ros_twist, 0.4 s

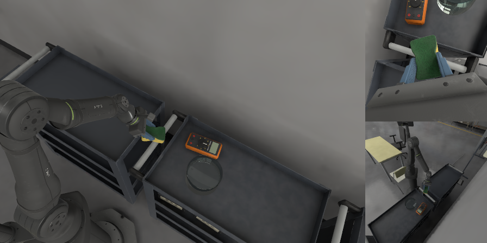R 411 261 139, 51 -12 -85, -24 -97 -1, 49. Camera 349 -269 1102, 18 49 -85, 97 -25 6

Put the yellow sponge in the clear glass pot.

twist: {linear: {x: 0.153, y: -0.172, z: 0.031}, angular: {x: 0.04, y: 0.12, z: -0.41}}
gripper: {position: 0.048}
